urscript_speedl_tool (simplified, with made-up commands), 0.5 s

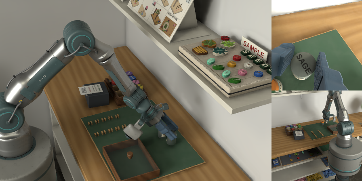R 173 1124 1324, 69 71 -17, -26 2 -97, 41. Base. Camera 1201, 0 56 83, 100 -1 0

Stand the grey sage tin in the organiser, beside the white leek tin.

speedl(in_tool([0.035, -0.067, -0.139, -0.01, 0.00, 0.01]), a=5)
rq_move(154)
set_base([0.000, 0.000, 0.000])
